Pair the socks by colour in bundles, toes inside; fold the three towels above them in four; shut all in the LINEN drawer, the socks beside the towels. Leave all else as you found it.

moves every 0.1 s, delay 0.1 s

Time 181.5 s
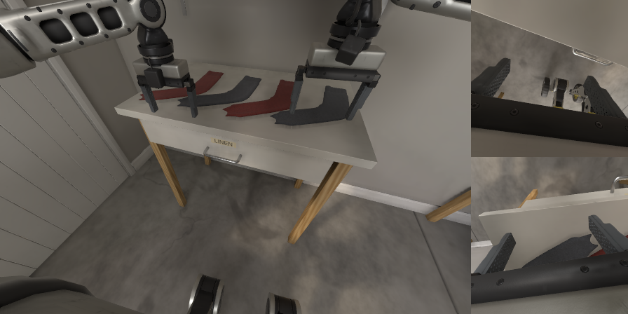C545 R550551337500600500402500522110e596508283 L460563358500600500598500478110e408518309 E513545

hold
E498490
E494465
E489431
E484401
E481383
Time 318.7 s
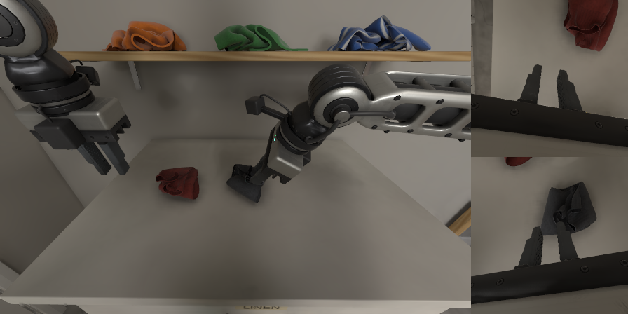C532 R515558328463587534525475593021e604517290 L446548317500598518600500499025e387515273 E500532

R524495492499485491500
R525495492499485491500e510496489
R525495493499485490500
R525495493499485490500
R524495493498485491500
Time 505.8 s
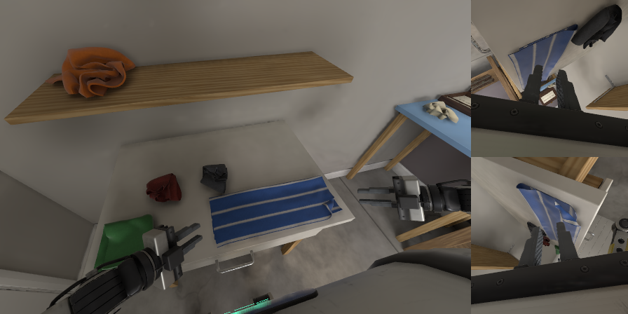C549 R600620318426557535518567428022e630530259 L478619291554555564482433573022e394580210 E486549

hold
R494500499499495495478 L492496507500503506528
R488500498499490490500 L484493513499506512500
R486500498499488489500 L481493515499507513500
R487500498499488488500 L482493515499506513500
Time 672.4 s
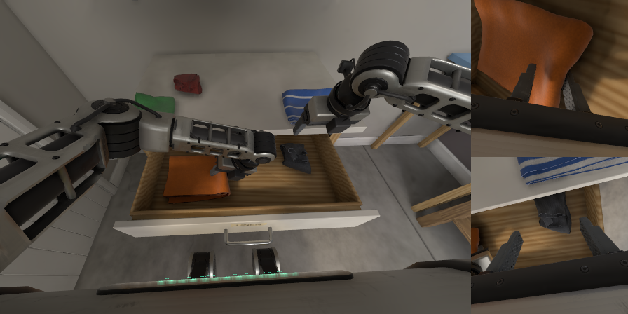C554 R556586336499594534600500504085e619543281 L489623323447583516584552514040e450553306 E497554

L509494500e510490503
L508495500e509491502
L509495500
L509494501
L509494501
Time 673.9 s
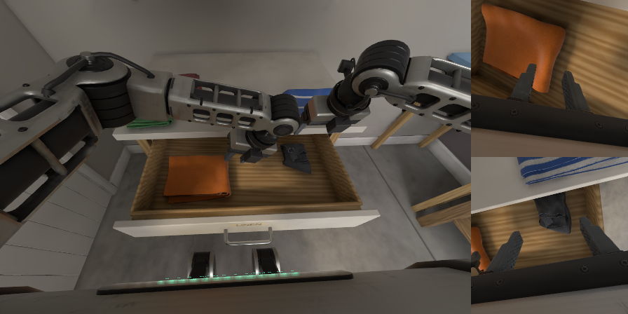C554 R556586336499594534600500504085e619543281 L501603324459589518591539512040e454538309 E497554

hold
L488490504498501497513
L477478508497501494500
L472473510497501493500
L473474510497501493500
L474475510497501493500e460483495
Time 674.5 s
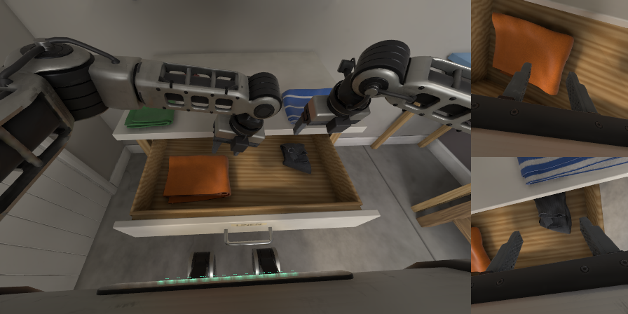C554 R556586336498594534600500504085e619543281 L493595327466593515594533510053e441534310 E497554

L473476511497501493500
L473485518497501496500
L473495525
L473499528498500500500
L473499529498500500500
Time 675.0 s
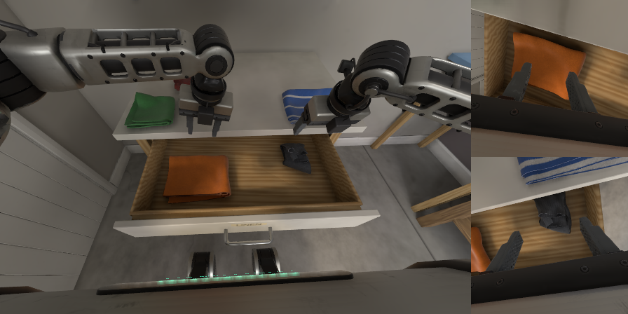C554 R556586336498594534600500504085e619543281 L478586336475596511597524507053e424528306 E497554

L473499529498500499500
L473500529
L473500529499500500500
L473499529498500500500
L473499528
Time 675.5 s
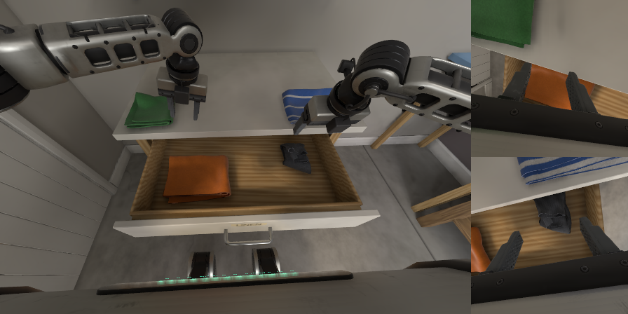C554 R556586336499594534600500504085e619543281 L463585352476597507597523506053e419528304 E497554

L473499528499500500500
L473499529498500500500e508498503
L475499527e510497504
L485499516500500500500
L495500505
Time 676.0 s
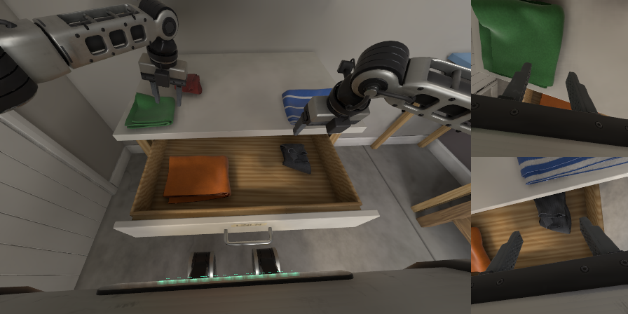C554 R556586336499594534600500504085e619543281 L448585368477597503597523505053e422528305 E497554

hold
hold
L499507501500498500500
L498514503500496500500
L497517503501496500500
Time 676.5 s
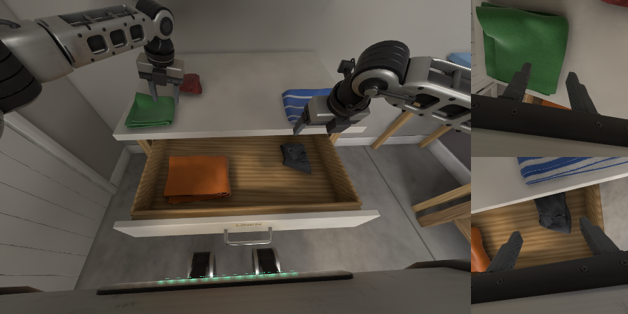C554 R556586336499594534600500504085e619543281 L447587369477597503597522507053e422529306 E497554

L497515503501496500500
L498512502
L500509501
L499508500
L499507500
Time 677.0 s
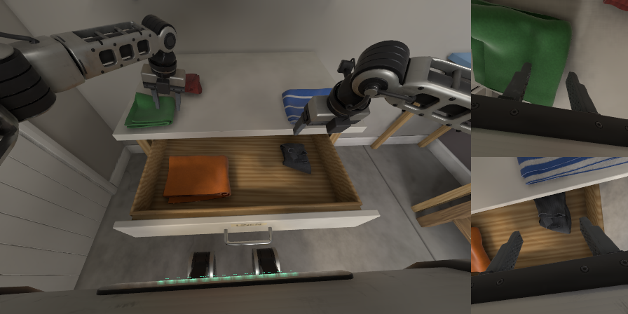C554 R556586336499594534600500504085e619543281 L446594371477597503597522512053e424533306 E497554

L500504500
hold
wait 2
L500501500
L499502500
L499503500
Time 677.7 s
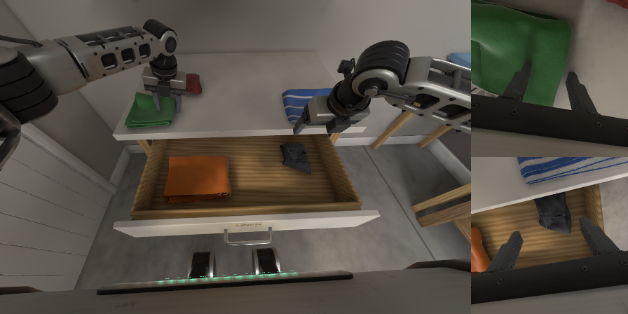C554 R556586336499594534600500504085e619543281 L446595371477597503597522512053e424534306 E497554

hold
L499502500
hold
hold
hold
L499501500500500501493
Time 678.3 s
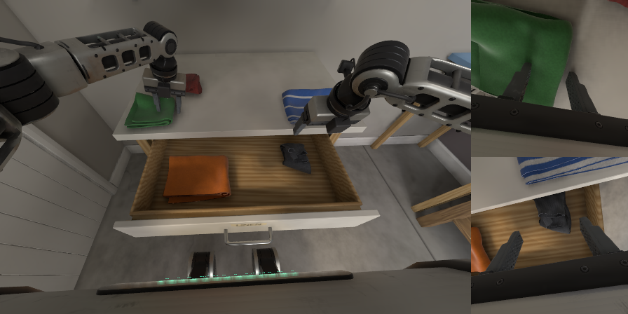C554 R556586336499594534600500504085e619543281 L445596371477597503597522512053e424534306 E497554

L497501500500500503500
L498501500500500503493
L497501500499499503500
L497502500499499503493
L497502500500500503500
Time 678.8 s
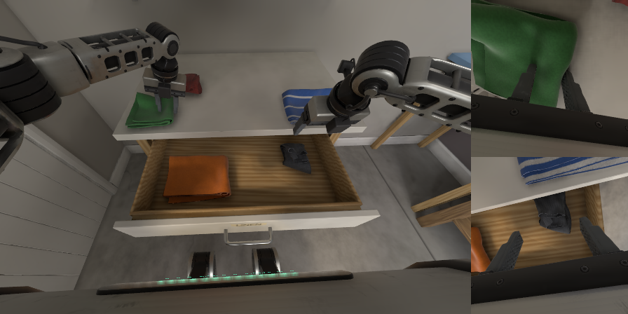C554 R556586336499594534600500504085e619543281 L444596370473596502596527512039e425534306 E497554

L498502499500500503493
L497501499500500503500
L497502500499500503493
L497502500499500503500
L497503499500500503493
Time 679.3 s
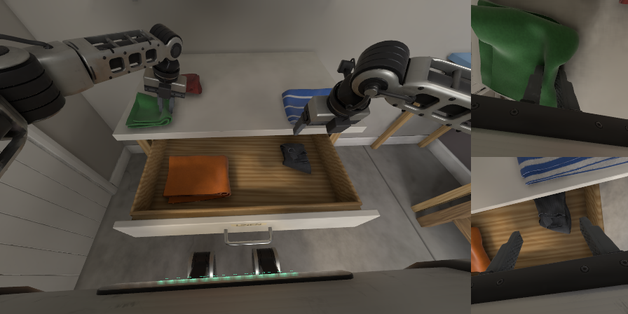C554 R556586336499594534600500504085e619543281 L443596370467594502594533512020e427534307 E497554

L497503499500499502500
L498502500499499501493
hold
hold
L499503500
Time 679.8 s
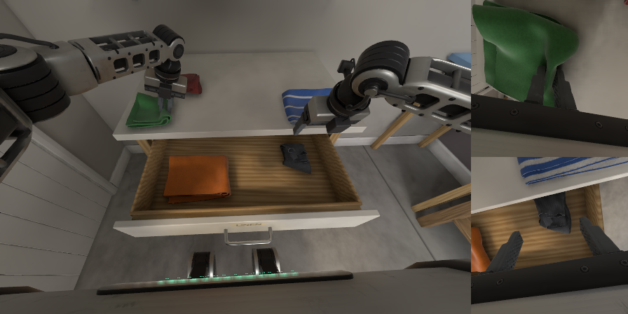C554 R556586336499594534600500504085e619543281 L442596370464593501592536513015e428534307 E497554

L499503500500500500494
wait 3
L500503500500501500495
hold
hold
R499499507499500500462 L496495499500500498500
R499497513498500499500 L493486499501500496500
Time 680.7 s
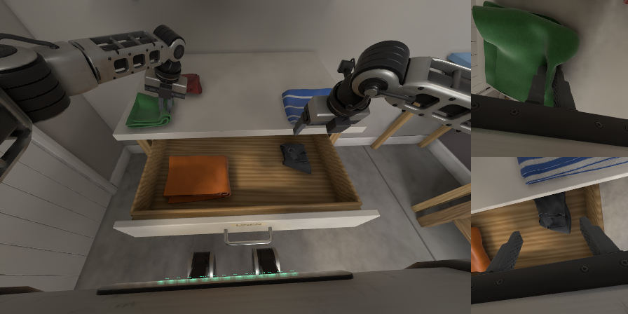C554 R556586336499594534600500504085e619543282 L442596370463593501592536512013e428534307 E497554

R499496515498501498500 L491482500501500495500
R499496515 L492480500500500496500
R500496515499500499500 L492480499500500496490
R499496515499500498500 L493481499500500496500
R498497516499501498500 L493481499500502495495
